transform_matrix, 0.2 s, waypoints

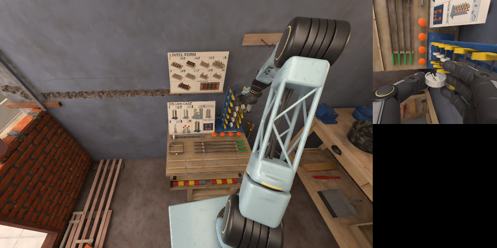R 747 -345 383, 28 -2 -96, 95 -11 28, 39, tips 0 -30 175, 30 23 177, 0 32 179, -30 23 177. Base. Camera 17 189 1080, 67 -11 -74, -16 -99 0
matrix: 0.109 0.953 0.283 0.747 0.994 -0.106 -0.023 -0.345 0.008 0.284 -0.959 0.383; gripper: 0.039; thumb: 0.000 -0.030 0.175; index: 0.030 0.023 0.177; middle: 0.000 0.032 0.179; ring: -0.030 0.023 0.177
base: 0.000 0.000 0.000

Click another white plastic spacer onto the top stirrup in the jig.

matrix: 0.109 0.952 0.287 0.795 0.994 -0.105 -0.031 -0.358 0.001 0.288 -0.958 0.383; gripper: 0.024; thumb: 0.000 -0.024 0.174; index: 0.030 0.022 0.177; middle: 0.000 0.022 0.177
